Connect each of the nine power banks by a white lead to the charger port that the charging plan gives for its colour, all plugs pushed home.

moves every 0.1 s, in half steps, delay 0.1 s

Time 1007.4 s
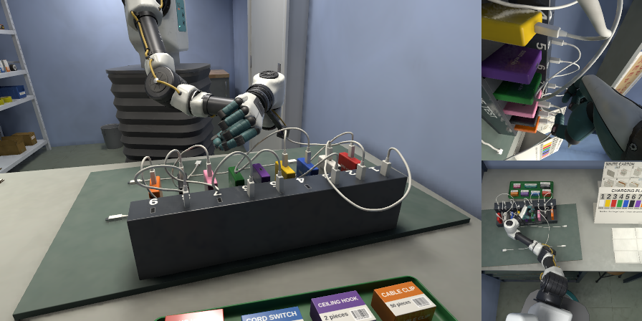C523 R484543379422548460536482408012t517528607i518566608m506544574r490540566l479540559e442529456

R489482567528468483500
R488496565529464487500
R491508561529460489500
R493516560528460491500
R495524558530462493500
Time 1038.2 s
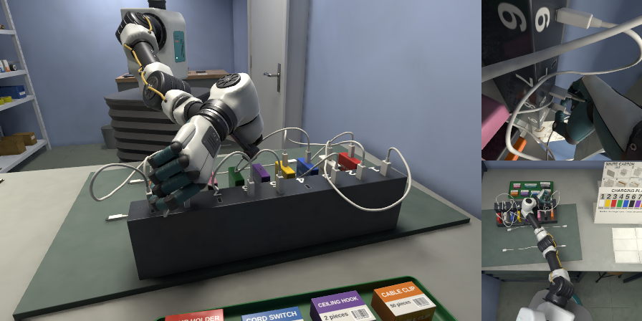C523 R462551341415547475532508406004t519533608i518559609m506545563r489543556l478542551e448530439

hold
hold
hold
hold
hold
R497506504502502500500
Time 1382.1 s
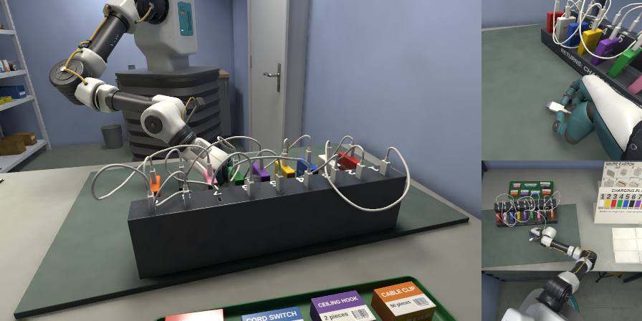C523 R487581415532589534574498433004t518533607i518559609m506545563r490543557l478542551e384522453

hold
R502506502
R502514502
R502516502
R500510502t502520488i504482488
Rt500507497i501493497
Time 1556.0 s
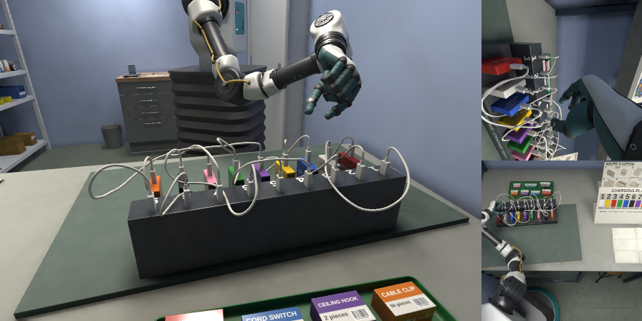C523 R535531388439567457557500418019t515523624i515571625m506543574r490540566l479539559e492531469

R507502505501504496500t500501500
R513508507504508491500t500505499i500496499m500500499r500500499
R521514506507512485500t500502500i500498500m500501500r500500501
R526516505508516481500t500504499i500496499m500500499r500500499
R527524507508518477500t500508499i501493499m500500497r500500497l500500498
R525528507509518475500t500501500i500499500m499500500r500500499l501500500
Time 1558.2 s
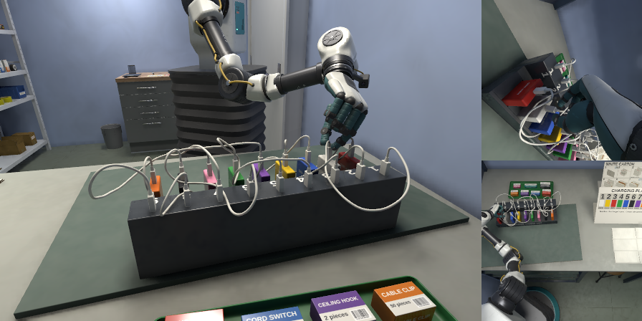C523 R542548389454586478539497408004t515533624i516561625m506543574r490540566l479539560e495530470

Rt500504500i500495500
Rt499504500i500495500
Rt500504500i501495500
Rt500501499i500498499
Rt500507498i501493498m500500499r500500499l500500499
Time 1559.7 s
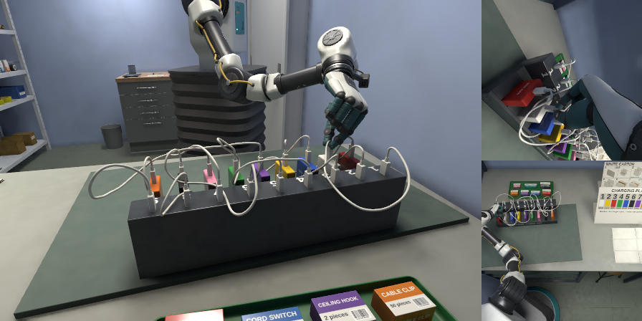C523 R542548389454586477539497408000t516539624i517554626m506543566r490540559l479540554e495530470

hold
R500500502m500501498r499501498l500501499
R500506502
R500512502
R498514502r500502499l500501499
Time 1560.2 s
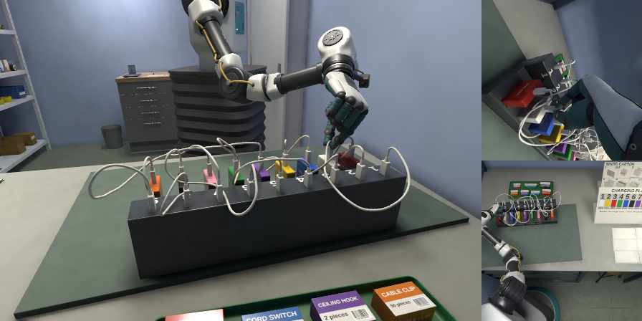C523 R542548389454586477539496408000t516539624i518554626m506544563r490542556l478541552e495530470

R498516502
R497516504
R497518506
hold
R499520506
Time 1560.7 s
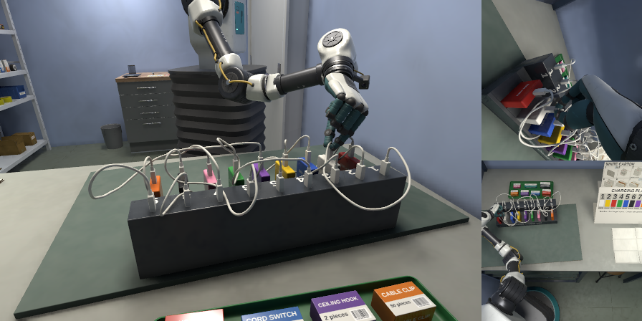C523 R542548389455586476539495408000t515540624i518554626m506544563r490543556l478542551e495530470

hold
R499520506
R497522504504500501500
hold
hold
R499522506
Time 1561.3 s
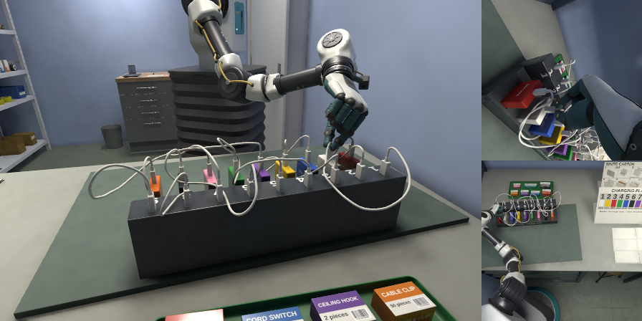C523 R542548389455586476539495408000t514540624i518554626m506544563r490543556l478542551e495530470

hold
hold
R502504502502500500500
R499506504504500501500
R499500504
R499494504m500501500
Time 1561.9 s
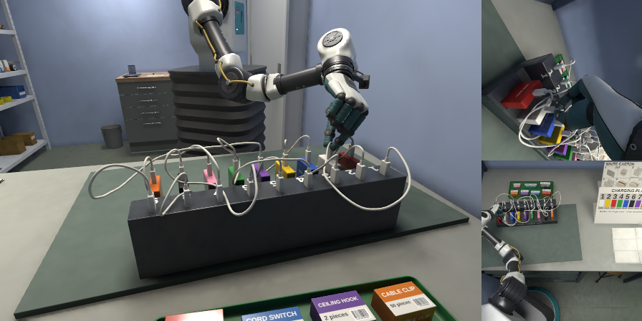C523 R542548389455586477539496408000t515539624i518554626m506544563r490543556l478542551e495530470

R499494504t501506498i500493497m500500502r500499502l500499501
Rt500494500i498505499m500498507r500497506l501498505
Rt500486500i498514499m500499507r500497509l501497506
Rt500485500i498515499l501498507
Ri498512500m500500503
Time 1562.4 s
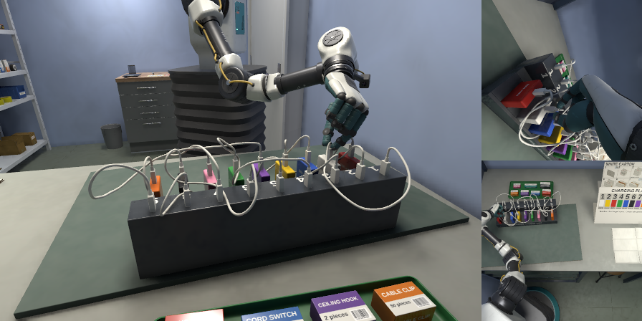C523 R542548389455586478539497408010t515529624i516565625m507544570r490540564l479539557e495530470

Rt500495500m500500502r500500502l500500502
Rt500499500i500501500m500500502l500500501
Rm500500502r500500501
Ri500499500m500500502
Rm500500502
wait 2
R502484502500502500500
R506474503498504498500
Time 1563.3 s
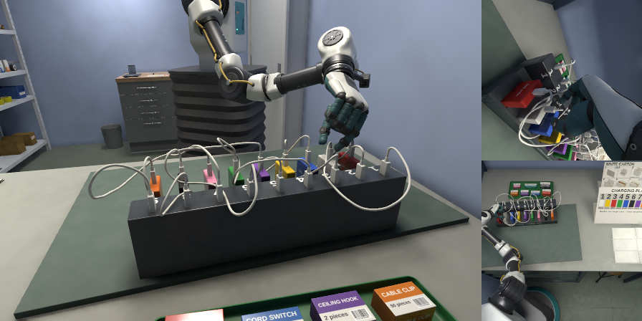C523 R542548389455586478539497408017t515524624i515569625m507543574r490540566l478539559e495530470

R515464505497506495500
R523462508497508495500
R538468513497510493500
R552480516498512491500
R554496516498512491500
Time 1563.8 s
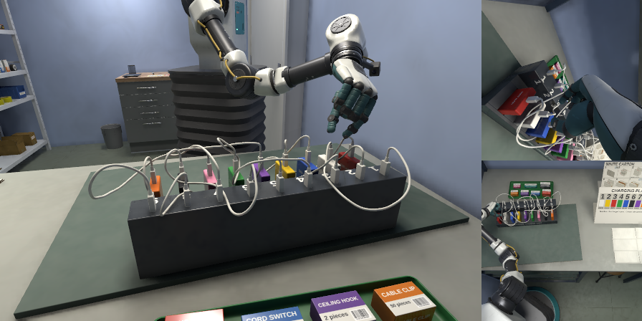C523 R548541390457588479532493406017t515524624i515569625m507543574r490540566l478539559e505525471

R546508515497510493500
R524522511499506496500
R505528505
R492524500498502498500
R490514498
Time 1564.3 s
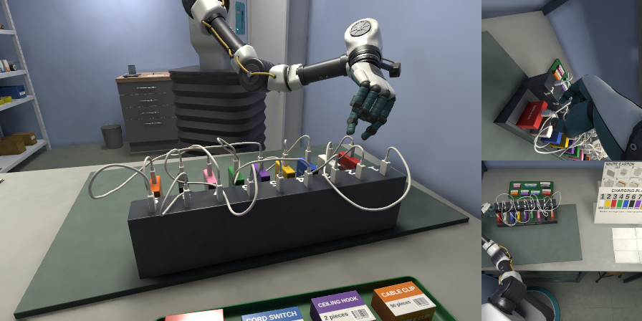C523 R556545392459589481526491404017t515524624i515569625m507543574r490540566l478539559e509524474

R490504500496500499500
R492502500
R495500503
hold
hold
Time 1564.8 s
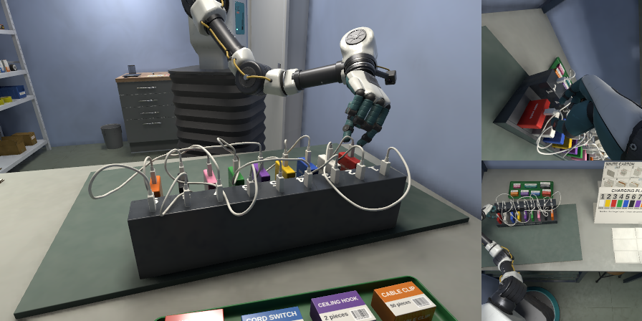C523 R555547391460589479526489404017t515524624i515569625m507543574r490540566l478539559e507526474

hold
Rt500504500i500496500
hold
R497498504
Rt500503500i500496500
Rt500503500i500496500
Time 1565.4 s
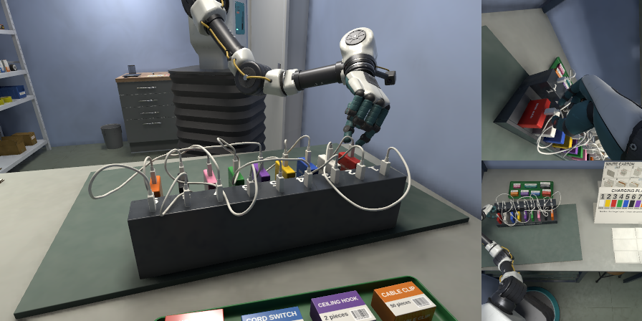C523 R554548392460589479526489404011t515528624i515565625m507543574r490540566l478539559e507526474

Ri500496500
Rt500503500i501496500
Rt500503500i501496500
Ri500496500
Rt500503500i500496500
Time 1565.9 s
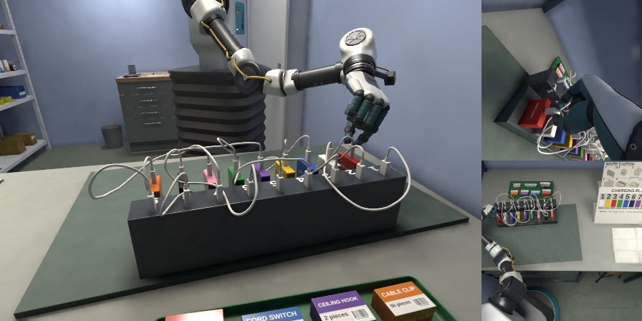C523 R554548392460589479526489404004t516532624i516559625m507543574r490540566l478539559e507526474

Rt499503500i500496500
Rt499503500i500496500
Rt500498500i501496500
Ri500495500
R499500504i501495500
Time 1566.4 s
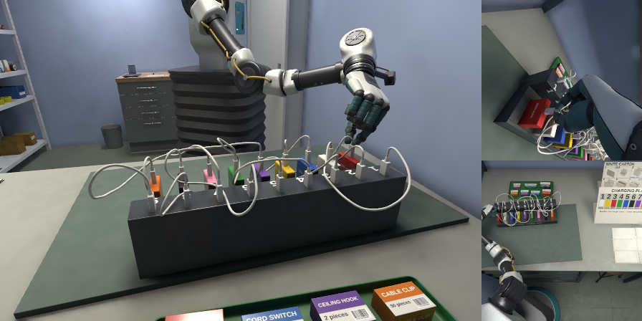C523 R554548392460589479526489404001t515533624i516554626m507543574r490540566l478539559e507526474

R499506506i501495499
R497512507t500504500
R497514507t500508498i501493497m500500498r500500498l501501498
R497516507m500500497r500500497
R497518506t501508498i501492497m500500497l501500497
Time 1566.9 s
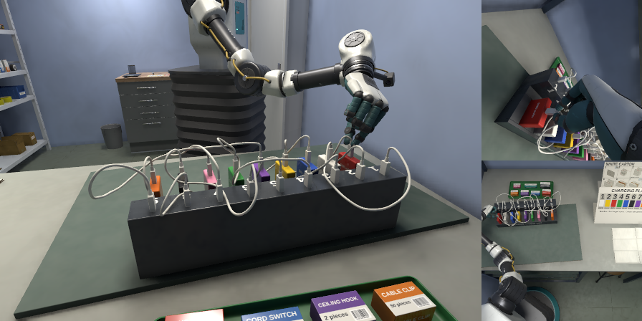C523 R554548392460589478526488404000t514534624i516553626m507544572r490540564l479540558e507526475

R497520506m500500497r500500497l500500498
R497522504m500500497l500500498
R497522504r500501498
R497522504
R497522504
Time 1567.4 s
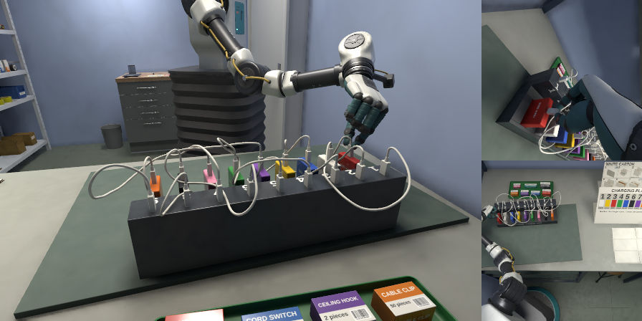C523 R554549392460589478526488404000t512535623i516555626m507544568r490541561l479540555e507526475

R495522503t504507498i502488496m500500499r500501499l500501499
Rt504509498i502486496m500501498r500501498l500501498
hold
Rt505511497i503484494m500500497r500501497l500501498
Rt505511497i503482493m500500497l500501498
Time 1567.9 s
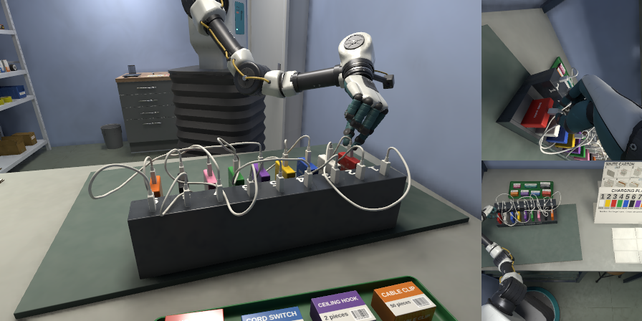C523 R554549392460589478526488404000t511535623i516555627m507544566r490542559l478541553e507526475

hold
Ri503483494m500501498r499501498l500500498
R497520504t506515496i504479492l500500499
Rt506516495i504478491
R498520502t506517495i504477491
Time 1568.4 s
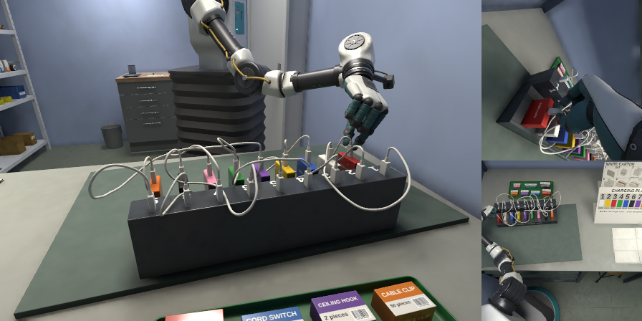C523 R555549392460589478526488404000t510536623i516555627m507545563r490543556l478542551e507526475

R498520500i505476490
R498520500t507518494
Rt507513497i503481493
Rt506507499i502487496m500499501r500499501l501500501
Rt506505499i502489496m500499503r500499503l501499502
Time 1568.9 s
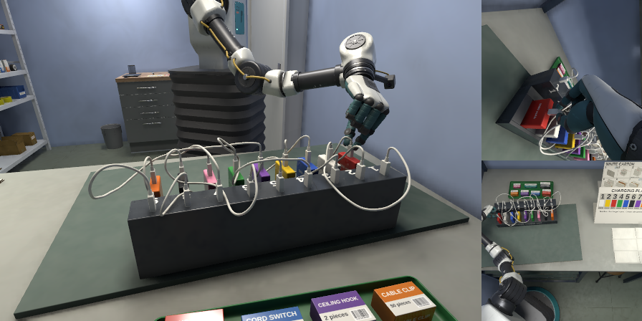C523 R555550392460589478526488404000t509535623i516555626m507545563r490543556l478542551e507526474

Rt506507499i502488496m500499504l501499503
Rt506509498i502486495
hold
R502496502500500500500t505513497i503484495
R499498504t505514496i503483494
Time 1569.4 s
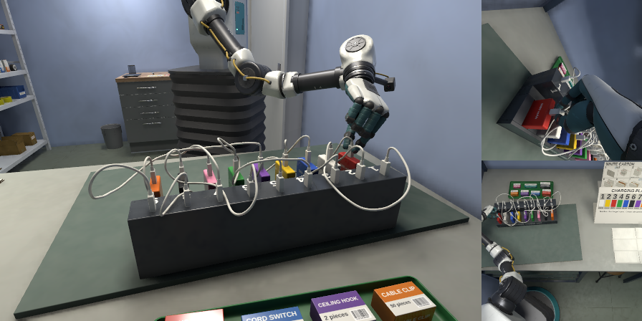C523 R555551391460589479526489404001t511533624i516555626m507544567r490542559l478541554e507526475

R497504506t504515496m500500499r500500499l500500499
R495504507t504517495i503482493
R497500507t503514496i502485495
R497500506502500500500t501505499i500494498
Rt498498500i495500500m500500501r500500501l500500501
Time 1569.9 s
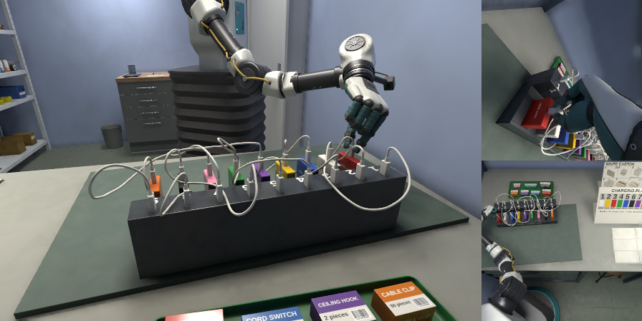C523 R554550392460589479526489404001t512534624i518555627m507544566r490542559l478541553e507526475

Rt499496500i499502500
Rt500495500i499505500
Rt502486500i498518498m500500503r500500502l501499502
Rt503490500i498521497m500500505r500498503l501499504
Rt503497500i498517496m500500505r500498504
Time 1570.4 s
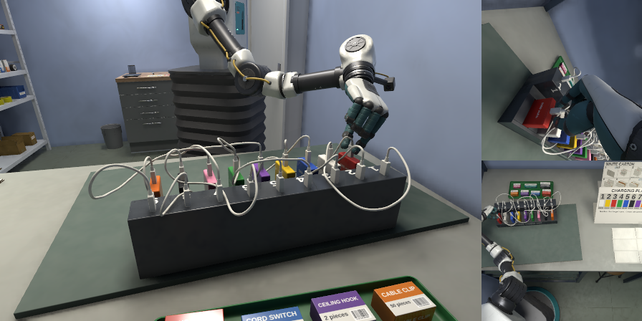C523 R554551392460589480526490404019t513522624i515567626m507544570r490541561l478540556e507527475

Ri499504499m500499503r500498503l500500503
Ri500496501m500500503r500500502
Rr500500502l500500501
Rl501500501
Rt501500500
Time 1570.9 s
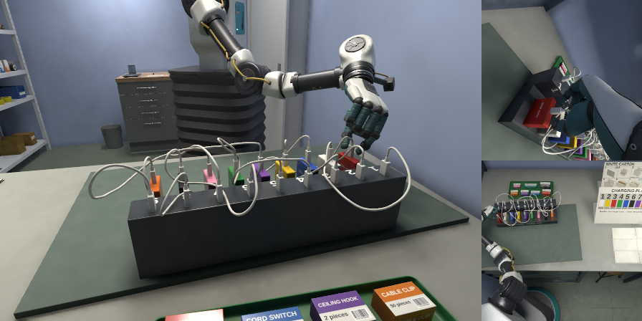C523 R554551392460589480526490404017t515524624i515570625m507544574r490540566l479539559e507527475

Ri500499500r500500501
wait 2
R503490505
R507484505
R513476507
R515472507500498500500
R517460509
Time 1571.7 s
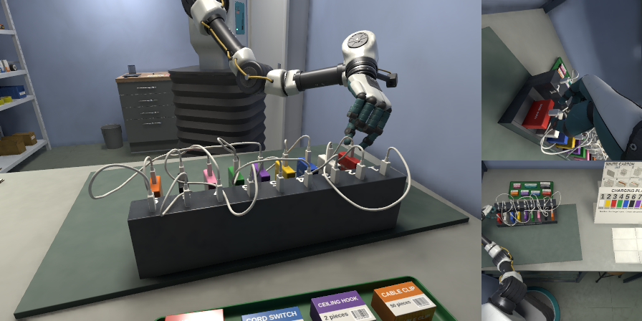C523 R557548392460589479526490404017t515524624i515570625m507544574r490540566l479539559e509525475

R516452511
R512438510
R506432513
R483428515
R456436520
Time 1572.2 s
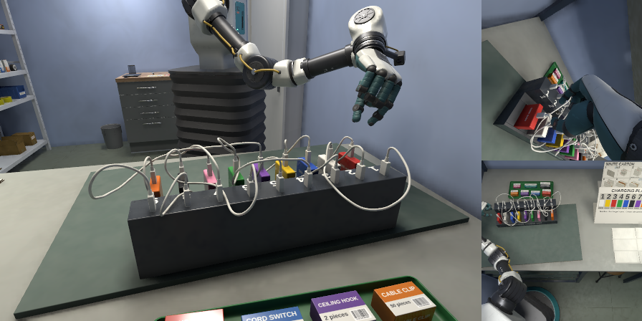C523 R559534395460589479527490404017t515524624i515570625m507544574r490540566l479539559e513521474

R425448523
R408464525
R408474523
R421480522
R440484517
